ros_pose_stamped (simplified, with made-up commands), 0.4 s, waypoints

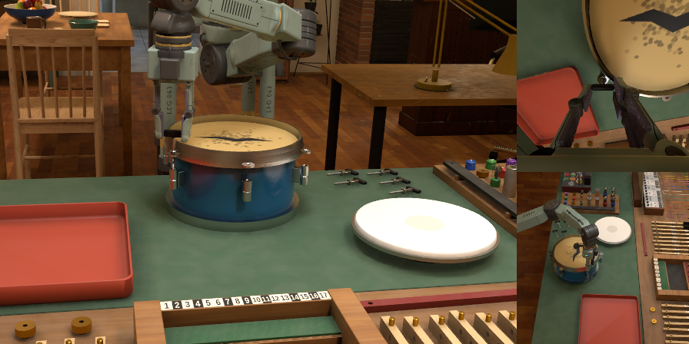R 766 -193 188, 0 0 -100, 26 97 0, 35. Base. Camera 2029 -320 554, -92 21 -33, 21 98 4
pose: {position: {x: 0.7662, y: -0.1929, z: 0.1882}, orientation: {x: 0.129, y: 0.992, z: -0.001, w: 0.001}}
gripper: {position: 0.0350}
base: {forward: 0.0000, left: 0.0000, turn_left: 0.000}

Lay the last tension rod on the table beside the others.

pose: {position: {x: 0.7653, y: -0.1870, z: 0.1893}, orientation: {x: -0.309, y: 0.951, z: -0.001, w: 0.001}}
gripper: {position: 0.0318}
base: {forward: -0.0002, left: -0.0001, turn_left: 0.000}
